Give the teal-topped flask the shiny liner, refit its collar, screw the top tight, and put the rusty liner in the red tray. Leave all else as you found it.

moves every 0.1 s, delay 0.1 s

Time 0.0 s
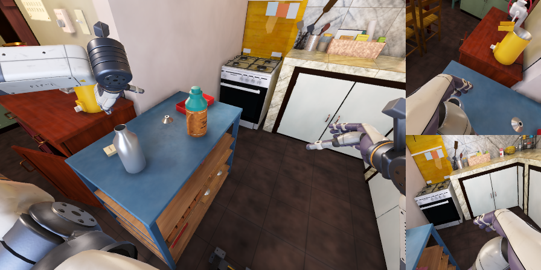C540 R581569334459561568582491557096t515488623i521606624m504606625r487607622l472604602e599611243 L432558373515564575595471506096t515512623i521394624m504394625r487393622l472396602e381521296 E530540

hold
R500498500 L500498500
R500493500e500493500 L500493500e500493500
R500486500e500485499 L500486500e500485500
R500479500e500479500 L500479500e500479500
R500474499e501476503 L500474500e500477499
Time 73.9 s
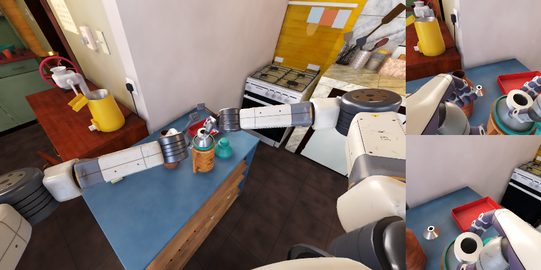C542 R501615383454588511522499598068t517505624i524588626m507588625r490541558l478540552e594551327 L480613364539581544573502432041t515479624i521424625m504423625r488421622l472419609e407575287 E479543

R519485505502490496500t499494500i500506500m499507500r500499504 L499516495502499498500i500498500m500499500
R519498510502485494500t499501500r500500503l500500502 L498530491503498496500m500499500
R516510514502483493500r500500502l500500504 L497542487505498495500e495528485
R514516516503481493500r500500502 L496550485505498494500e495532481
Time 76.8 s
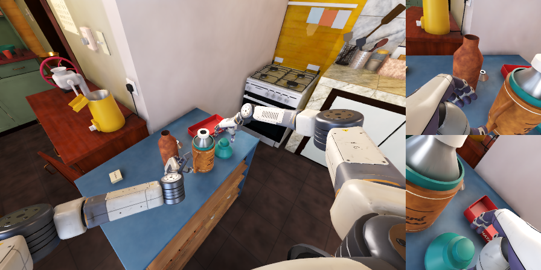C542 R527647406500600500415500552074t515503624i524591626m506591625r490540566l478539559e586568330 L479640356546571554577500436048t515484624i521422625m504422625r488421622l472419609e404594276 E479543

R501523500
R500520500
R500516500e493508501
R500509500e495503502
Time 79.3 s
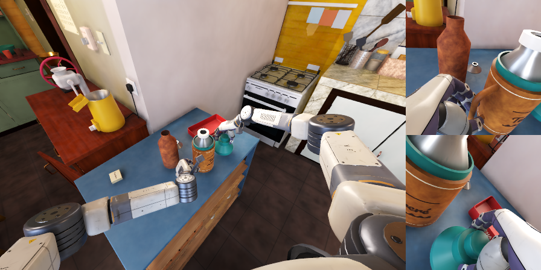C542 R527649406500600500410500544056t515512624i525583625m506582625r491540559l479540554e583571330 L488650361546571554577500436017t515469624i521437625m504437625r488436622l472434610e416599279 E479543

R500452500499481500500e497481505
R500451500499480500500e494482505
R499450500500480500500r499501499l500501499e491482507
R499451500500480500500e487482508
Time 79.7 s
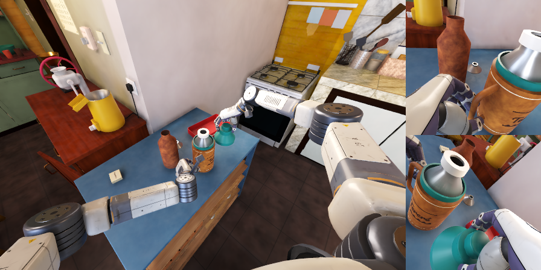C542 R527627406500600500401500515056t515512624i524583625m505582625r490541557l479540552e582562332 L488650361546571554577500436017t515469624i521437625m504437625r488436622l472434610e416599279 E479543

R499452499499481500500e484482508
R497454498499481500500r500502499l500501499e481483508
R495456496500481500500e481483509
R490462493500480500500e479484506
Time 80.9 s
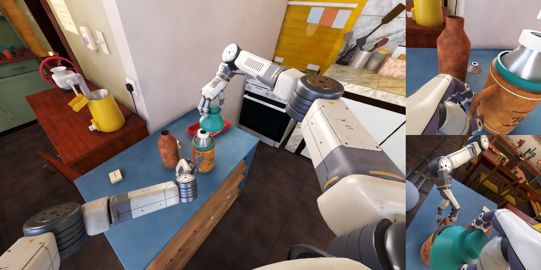C542 R505593388501600500422501438056t515512624i524583625m505582625r490543556l478542551e564547339 L488649361546571554577500436017t515469624i521437625m504437625r488436622l472434610e416599279 E479543

R478517483499481501500
R486528489500482500500
R493532495500484500500
R497531498500487500500
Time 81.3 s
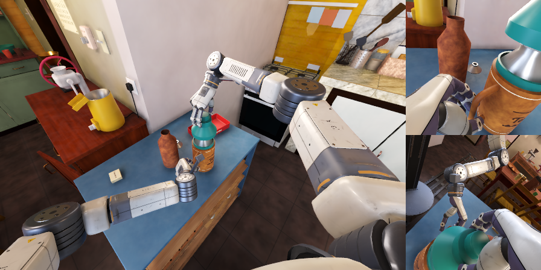C542 R498603383500600500440500420056t515512624i524583625m505582625r490543556l478542551e556552340 L488649361546571554577500436017t515469624i521437625m504437625r488436622l472434610e416599279 E479543

R500525499500491500500e487509501
R500518499500495500500
R500513500500498500500
R500510500
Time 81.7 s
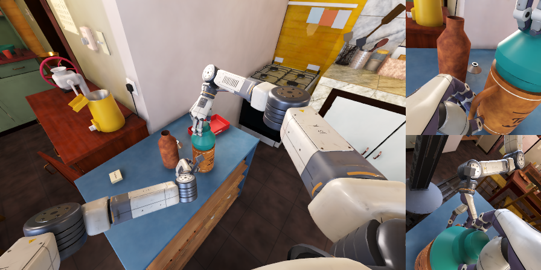C542 R498612383500600500447500415056t515512624i524583625m505582625r490543556l478542551e552556340 L488650361546571554577500436017t515469624i521437625m504437625r488436622l472434610e416599279 E479543

R500506500
R500503500
hold
R500501500
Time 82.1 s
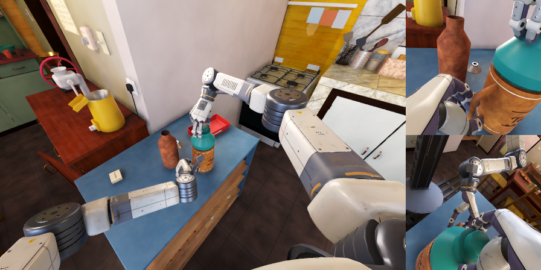C542 R498614383500600500447500415056t515511624i524583625m505582625r490543556l478542551e551558340 L488650361546571554577500436017t515469624i521437625m504437625r488436622l472434610e416599279 E479543

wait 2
R500503500500502500500
R500505500500508500500
R501506500500526500500t501531494i497485499m501485497
R501506501500545500500e557501492
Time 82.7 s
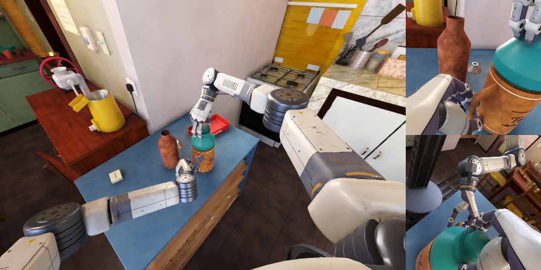C542 R498614383500600500444500417056t515511624i525582625m505582625r490543556l478542551e553558340 L488650362546571554577500436017t515469624i521437625m504437625r488436622l472434610e416599279 E479543

R501506501500556500500e566497487
R501506501500558500500e560493484
R501505501500554501500e548490485
R501506501500549501500e537483486
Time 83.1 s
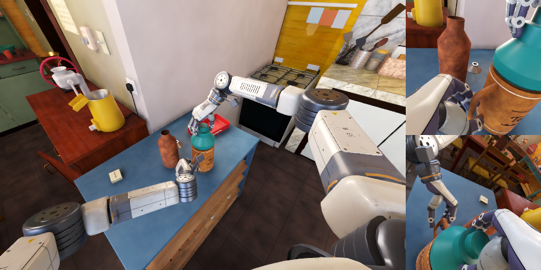C542 R498614383501600500402501480056t515511624i523583625m506582625r490543556l478542551e580555335 L488650362546571554577500436018t515469624i521437625m504436626r488436622l472434610e416599280 E479543

R501506501500544500500e524480489
R501506501500540500500e514477493
R501506501499537500500
R501506500499535500500
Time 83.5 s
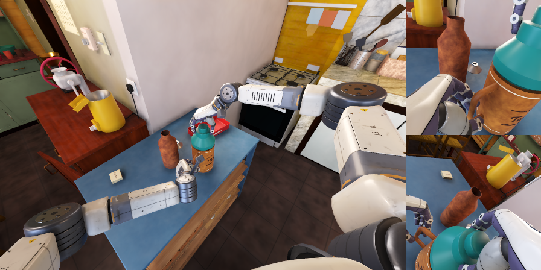C542 R498614384500600500407500538056t515511624i523583626m507582625r490543556l478542551e587546332 L488650362546570554577500436018t515469624i521437625m504436626r488436622l472434610e416599280 E479543

R501506500499535500500e501495499
R501506500500535500500e500510501
R501506501500536500500e496512503
R501506501500541500500e489507506
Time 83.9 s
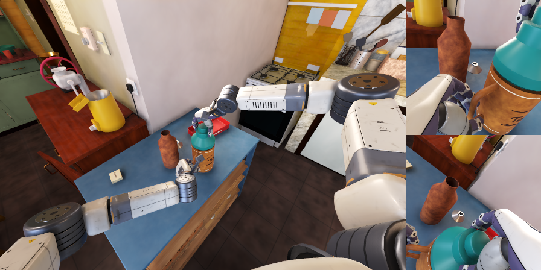C542 R498614383500600500431500572056t514511624i523583626m507582625r490543556l478542551e587545331 L488650362546571554577500436018t515469624i521437625m504436626r488436622l472434610e416599280 E479543

R500506501500547499500t504531494e479504510
R500506501500552499500e467502514
R500506501500557499500e457503516
R501506501500559499500e453505515
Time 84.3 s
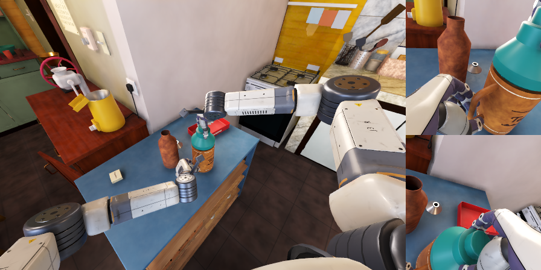C542 R498614383500600500485500599056t514511624i523583626m507582625r490543556l478542551e580547335 L488650362546571554577500436018t515469624i521437625m504436626r488436622l472434610e416599280 E479543

R501506501500559499500e449507513
R501505500500546499500
R500505500500526499500
hold
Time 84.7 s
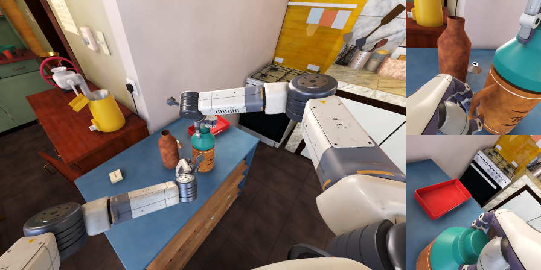C542 R498614383500600501557500582056t514511624i523583626m506582625r490543556l478542551e562548339 L488650362546570554577500436018t515469624i521437625m504436626r488436622l472434610e416599280 E479543

R501505500 L501500501
hold
Rt503523497i499489499m500488498
R501504500499500500500t501508500i500496500m500496500
R501502500499499500500t500499500i500501500m500501500
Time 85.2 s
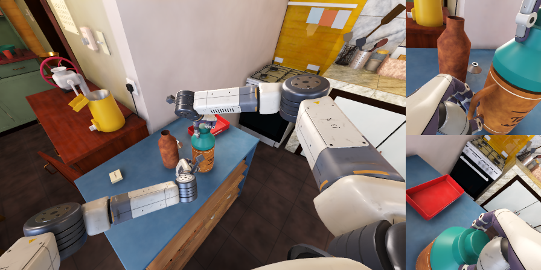C542 R498614383500600501563499578056t514511624i523583626m506582625r490543556l478542551e560549340 L488650362546571554577500436018t515469624i521437625m504436626r488436622l472434610e416599280 E479543

R500501500t500497500i500503500m500503500
R499500500500495500500t500496500i499505500m500505500
R499499500500476500500t500491500i500510500m500510500r500498504l500499504
R500499500500456500500t500493500i500505500m500506500r500499504l500499503e538493492
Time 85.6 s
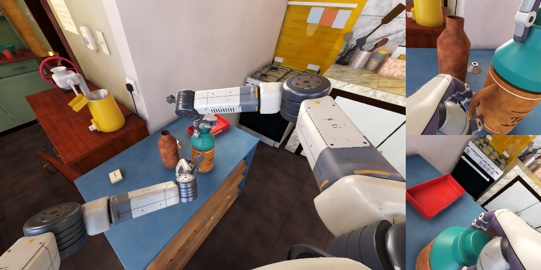C542 R498615383500600500561500580063t515508624i524586626m506586626r490543556l478542551e561549339 L488650361546571554577500436018t515469624i521437625m504437625r488436622l472434610e416599279 E479543

R501499499500445500500t500497500m500502500r500498507l501498505
R501499499500442500500l500500503
R500500500500442501500r500500503l500500503e543498484
R500500500500444501500r500500502l500500502e535494485
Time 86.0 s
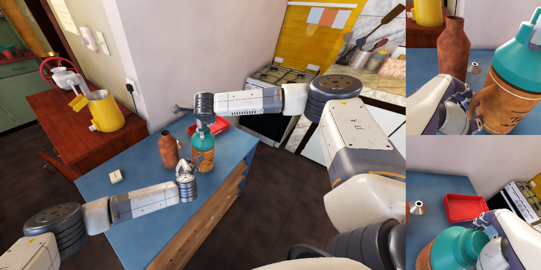C542 R498614383501600499486501599074t514502624i524591626m506591626r490540563l478540556e581547334 L488650362546571554577500436018t515469624i521437625m504437626r488436622l472434610e416599279 E479543

R500500500500451501500t501501500r500500502
R500499500500458501500l500500501
R500500501500462501500t500501500r500500501l500500501e508502496
R500499501500464501500r500500501
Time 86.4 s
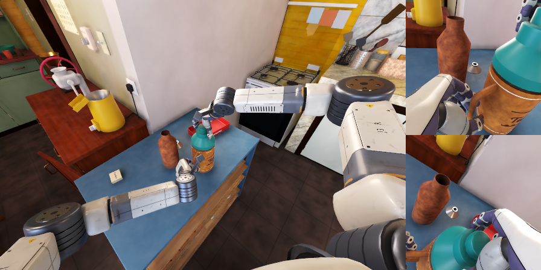C542 R498615383501600499429501570073t515503624i524591626m506591626r490541565l478540558e587547331 L488650362546571554577500436018t515469624i521437625m504437625r488436622l472434610e416599279 E479543

R500500502500464501500
R500500501500464501500l501500501e497522503
R500500500500462500500e490531505 Le499501499
R500500499500456500500l501499501
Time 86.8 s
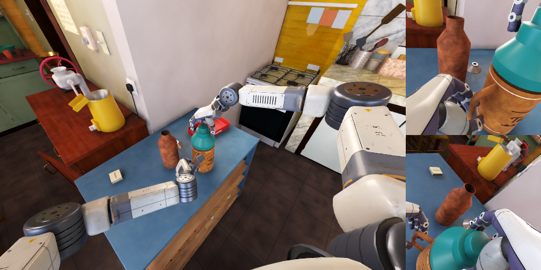C542 R498614383500600500404500528073t515503624i524591626m506591626r490541566l479540559e586554332 L488649362546571554577500436018t515469624i521437625m504437625r488436622l472434610e416599279 E479543

R500500500500451500500
R499500500500446501500
R499501500500443500500
R499501500500441500500e432500515
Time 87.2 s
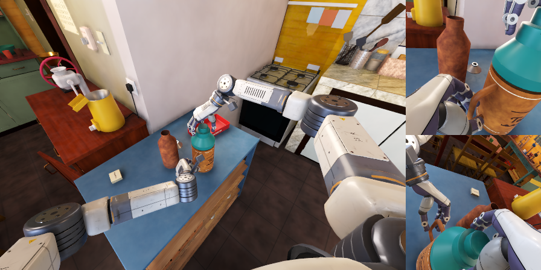C542 R498614383500600500405500470073t515503624i524591626m506591626r490540566l479539560e575560335 L488650362546571554577500436018t515469624i521437625m504437625r488436622l472434610e416599279 E479543

R499500500501446500500
R499498500501466500500
R501499499500486499500
hold
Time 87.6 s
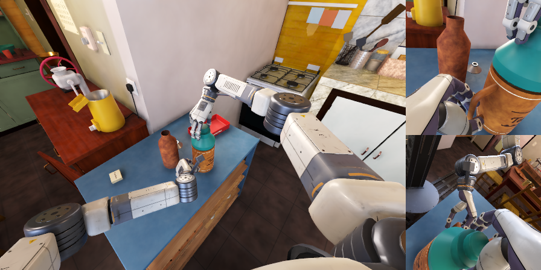C542 R498614383499600500447499415073t515503624i524591626m506591626r490540566l479539560e552560340 L488650361546571554577500436018t515469624i521437625m504437625r488436622l472434610e417599279 E479543

hold
hold
R499500501
Rt500505500i500496500m500495500
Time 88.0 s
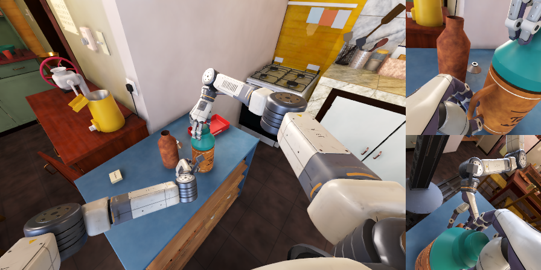C542 R498614383499600499448499415073t515503624i524591626m506591626r490540566l479539560e551560340 L488650361546571554577500436018t515469624i521437625m504437625r488436622l472434610e416599279 E479543

R500500501
R500501501t500505500i500496500m500495500
Rt500504500i500496500m500495500
Rt500504500i500496500m500495500
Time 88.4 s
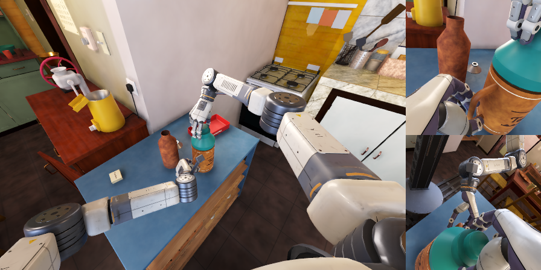C542 R498615383500600500448499415063t515508624i523587626m506585626r490540566l479539560e550560340 L488650362546571554577500436018t515469624i521437625m504437625r488436622l472434610e416599279 E479543

Rt500499500i500496500m500495500
Ri500496500m500500499
Rt500501500i500501500m500499500
R500501500500501500500t501514500i500497500m500494499r500500498l500500499
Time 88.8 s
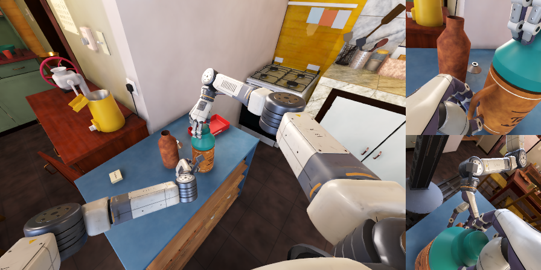C542 R498615383500600500448500415061t515507624i524583626m506583625r490540566l479539560e551560340 L488650362546571554577500436018t515469624i521437625m504437625r488436622l472434610e416599279 E479543

R500503500500503500500t501525497i499491499m500488498r500500497l500500497
R500505500500509500500t502530495i499485498m500485496
R500506500500527500500r500500497l501500497
R500505500500546499500t502530494i499485498m499484496r500500497e558503491
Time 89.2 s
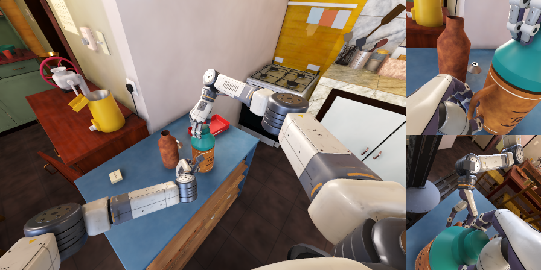C542 R498615383500600500440500420057t515510624i524582625m507582625r490540563l479539557e553561340 L488650362546571554577500436018t515469624i521437625m504437626r488436622l472434610e416599279 E479543

R501505501500557500500m499485497r500500497l501501498e567499487
R501505500500558501500t503531494r500500497l500500498e562495484
R501505500500554501500e549492485
R500505500500549500500r500501497l500500498e537485486
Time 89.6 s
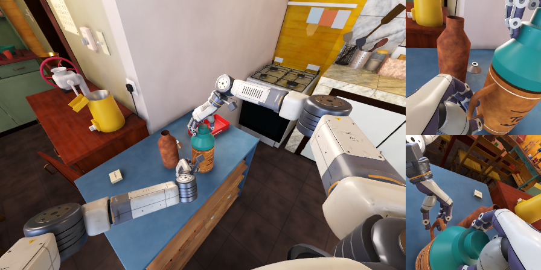C542 R497615383500600500400500491056t514510624i524582625m506581625r491540559l479539554e580559334 L488650362546571554577500436018t515469624i521437625m504436626r488436622l472434610e416599279 E479543

R500505500500545500500e525481490
R500505500500541500500 Lm500501499
R500505499500538501500r499501498l500501499
R500505499500536500500e503483498
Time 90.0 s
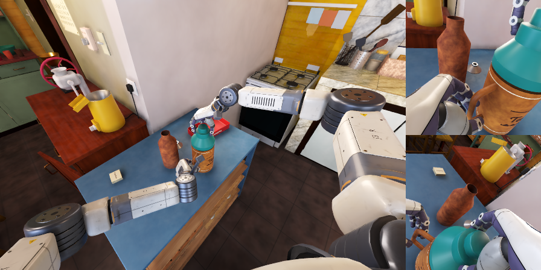C542 R498615383500600500412500547056t514510624i524581625m506581625r490541557l479540552e588552331 L488650362546571554577500436018t515469624i521437625m504436625r488436622l472434610e416600279 E479543

R500505499500536500500e497484501
R499505500499536500500t505531495i498486499r500502499l500501499
R499505500500539500500
R499505500500545500500
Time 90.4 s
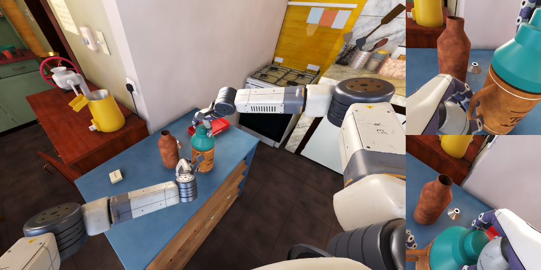C542 R498615383500600500440500580056t514510624i524582625m506581625r490543556l478541551e587547331 L488650362546571554577500436018t515469624i521437625m504436625r488436622l472434610e416599279 E479543

R499505500500550500500e473502512
R499505500500554500500e461500515
R499505500500557499500 Lm500502500
R499505500500559499500
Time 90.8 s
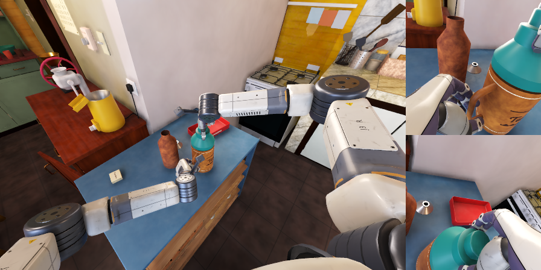C542 R498615383499600500515500599056t514510624i524582625m506581625r490543556l478541551e573547337 L488650362545571554577500436018t515469624i521437625m504436625r488436622l472434610e416599280 E479543

R498505500500555499500e451507511
R498505500500536499500
hold
hold
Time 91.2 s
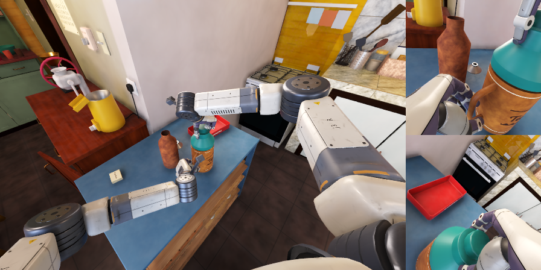C542 R498616383500600501562500578056t515511624i524582626m506581625r490543556l478541551e560549340 L488650362546571554577500436018t515469624i521437625m504437625r488436622l472434610e416599279 E479543

hold
hold
R500503501t502516499i499492500m500492499
R500501500t499500500i500499500m500499500
R501500500499499500500t500498500i500502500m500502500
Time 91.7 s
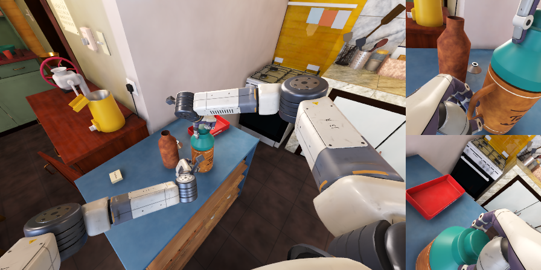C542 R498616383500600501562500578057t515510624i524582626m505582625r490543556l478541551e560549340 L488650362546571554577500436018t515469624i521437625m504437625r488436622l472434610e416599279 E479543

R501499500499495500500t500497500i500504500m500504500 Lm501501499
R500499500500476500500t500491500i500509500m500509500r500499502l500499501
R500499500500456500500i500507500r500496504l501497503
R502499499500445500500t500496500m501504500r500499505l501498505e547493488 Lm499499500
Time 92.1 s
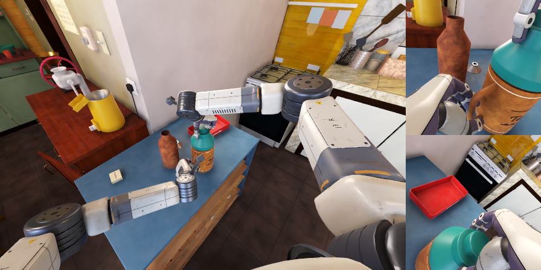C542 R498615383500600500552500586067t515505625i524587626m506587625r490543556l478541551e563549339 L488650361546571554577500436017t515469624i521437625m505438625r488436622l472434610e417599279 E479543

R502500499500442500500t500501500r500499503 Lm499499501
R500500500500442501500r500501504
R499500500500444501500i500499500l500500502e536497485
R500499500500450501500t500501500r500501503
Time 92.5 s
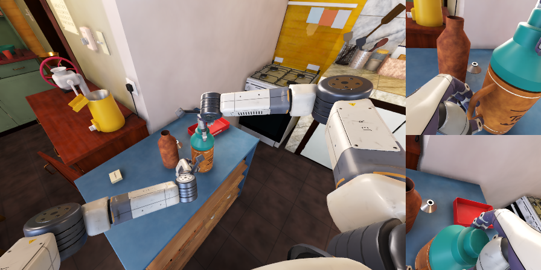C542 R498615383501600499477501597074t515502625i524591626m506591625r490541561l479539556e581547334 L488650362546571554577500436018t515469624i521437625m504437625r488436622l472434610e416599279 E479543

R500499500500457501500r500500502l500500502e514496493
R500500501500462501500
R500499502500464501500r500499501l501500502
R500500502500465501500r500499501
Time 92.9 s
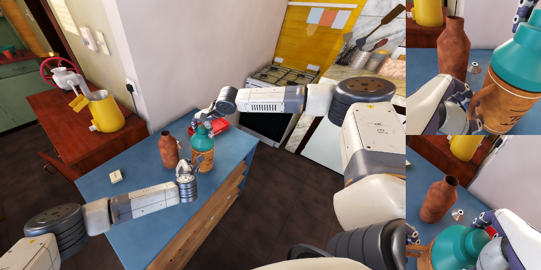C542 R498616383501600499424501565073t515502625i524591626m506591625r490541564l478539558e587547331 L488650362546571554577500436018t515469624i521437625m504437626r488436622l472434610e416600279 E479543

R500499501501464501500l500500501e496522502 Le500500501
R500500500500461501500r500499501e491530504
R500501500500456500500
R499501500500451500500
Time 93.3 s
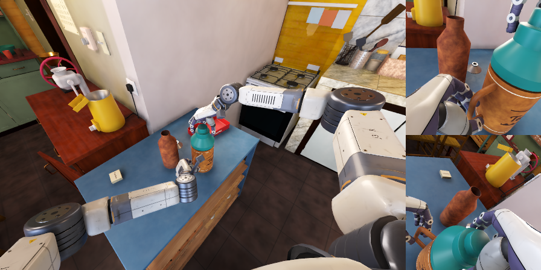C542 R498614383500600500401500513073t515502625i524590626m506591625r490540566l478539560e583557333 L488649362546571554577500436018t515469624i521437625m504437626r488436622l472434610e416599279 E479543

R499500500500446500500
R499500499500443500500
R499500500500442500500
R499500500500447500500e433495510
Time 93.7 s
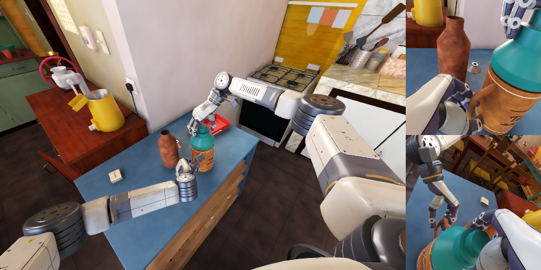C542 R498614383500600500413500450073t515502625i524590626m506591625r490540566l478539560e569560337 L488649361545571554577500436018t515469624i521437625m504437626r488436622l472434610e416599279 E479543

R500499500500466499500
R501499500
hold
hold
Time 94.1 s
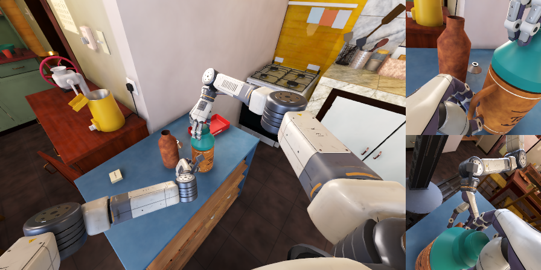C542 R498614383500600500448499415073t515502625i524590626m506591625r490540566l478539560e552559340 L488649362546571554577500436018t515469624i521437625m504437626r488436622l472434610e416599279 E479543

R500500500500500500500
hold
R499500500t500504500i500496500m500495500
R499500501
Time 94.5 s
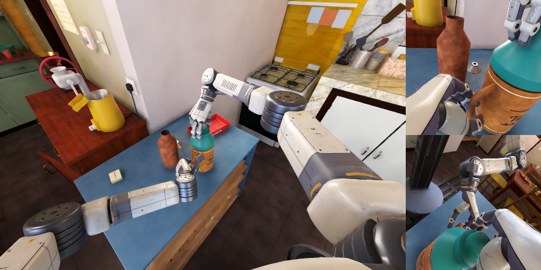C542 R498614383500600500448499415073t515503625i524590626m506590625r490540566l478539560e551559340 L488649361546571554577500436018t515469624i521437625m504437626r488436622l472434610e416599279 E479543

R497501501500501500500t500504500m500495500
Rt500504500i500496500m500495500
Rt500504500i500496500m500495500
Rt500504500i500496500m500495500
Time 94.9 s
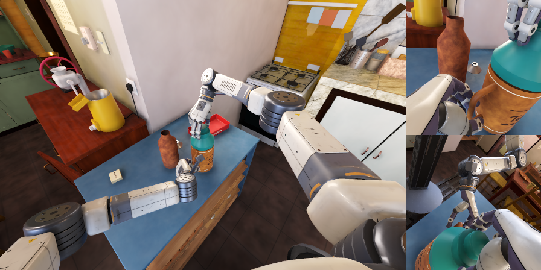C542 R497615383500600499447499415063t515507625i524586626m506584625r490540566l478539560e550560340 L488649361546571554577500436018t515469624i521437625m504437626r488436622l472434610e416599279 E479543

Rt500499500i500496500m500499500
Ri500495500
Rt500507500i500498500m500497500
R500503500500502500500t501519498i499494499m500491498r500500498l501501498
R500506500500509500500t501530496i499489499m500487497r500500497
R500506500501528500500t502530495i499487498m499486496r500500497l501500497
